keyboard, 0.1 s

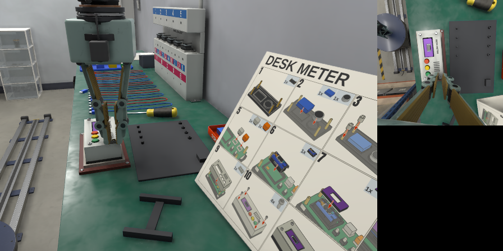R -166 267 574, 0 100 0, 99 0 10, 15. Base. Camera 346, 1 40 92, 100 -1 0

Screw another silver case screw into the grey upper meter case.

> r1 q9
